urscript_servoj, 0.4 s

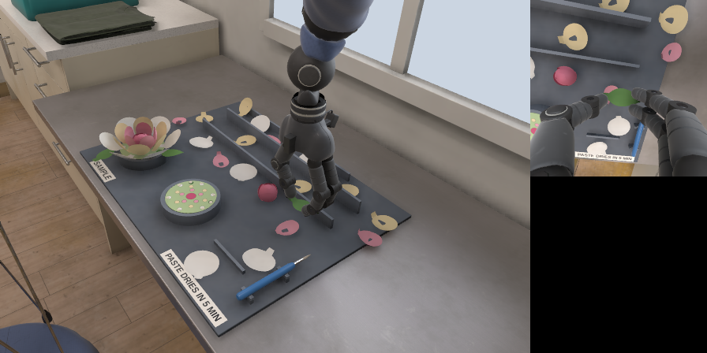R joints 61 83 -97 109 -58 -16 -142, 473 -625 98, 0 -2 -100, -27 -96 2, 36, tips 0 -29 176, 15 30 177, -15 28 177. Torso joints 923. Base. Camera -132 -900 634, 69 41 -60, 53 -85 3
servoj([1.0704, 1.4482, -1.6969, 1.9086, -1.0036, -0.2802, -2.4806])
rq_move(194)
set_thumb([0.000, -0.029, 0.176])
set_index([0.015, 0.030, 0.177])
set_middle([-0.015, 0.028, 0.177])
set_torso([0.923])
set_base([0.000, 0.000, 0.0000])

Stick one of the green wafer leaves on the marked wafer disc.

servoj([1.0777, 1.3881, -1.7528, 2.0584, -1.0218, -0.4085, -2.5530])
rq_move(195)
set_base([0.000, 0.000, -0.0005])
